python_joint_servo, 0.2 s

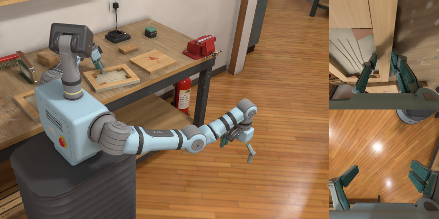R joints 68 21 46 9 -115 -16, 521 -387 35, 0 0 -100, 0 100 0, 120. L joints 63 46 37 35 -94 -48, 494 554 26, 33 -8 -94, 23 97 0, 34. Torso joints 278. Camera -447 -918 1005, 57 57 -59, 73 -68 5
right.servo_j([1.184, 0.375, 0.804, 0.153, -2.008, -0.285])
right.gripper.move(0.120)
left.servo_j([1.106, 0.803, 0.644, 0.612, -1.635, -0.832])
left.gripper.move(0.034)
torso.move(0.278)

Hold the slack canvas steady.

right.servo_j([1.182, 0.377, 0.808, 0.156, -2.010, -0.285])
left.servo_j([1.135, 0.806, 0.647, 0.601, -1.663, -0.830])
left.gripper.move(0.000)
